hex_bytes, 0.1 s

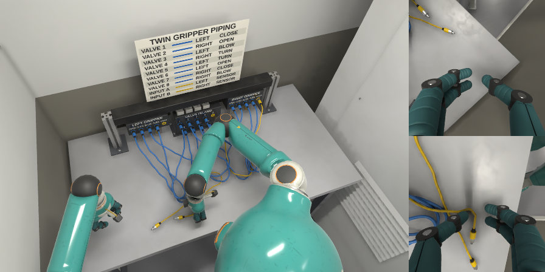R -9 1088 407, 1 100 1, 40 0 -92, 26, tips 0 -22 145, 12 21 146, -12 21 146. L -290 927 318, -1 100 0, -55 0 -83, 15, tips 0 17 146, 12 -16 146, -12 -15 147. Base. Camera 1128, 2 82 58, 100 -2 0

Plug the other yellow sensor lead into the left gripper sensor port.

800800800800800800CAC800800800800800800800800800800800800800800800E11800800800800800800800800800800800800
